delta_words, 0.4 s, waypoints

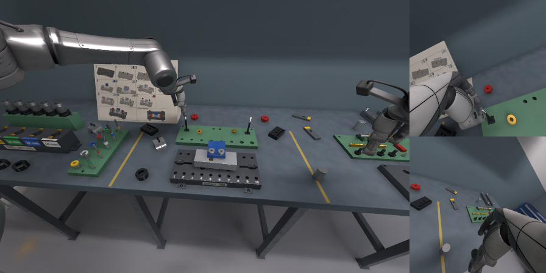R 414 276 286, 1 100 0, 77 0 64, 20, tips 16 25 122, 17 76 123, 7 47 80, -11 43 71. L -85 343 576, 17 99 2, 10 0 -100, 10, tips 15 -32 134, 17 -69 135, 7 -47 80, -11 -43 72. Base. Head 5 40. Camera 466, 0 65 76, 100 0 0

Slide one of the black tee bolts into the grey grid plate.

R right 0 open 1t500500500i500500500m500500500r500500500 L left 2 down 73 away 1 tipaway 0 open 1t500500500i500500500m500500500r499500500 B500500500
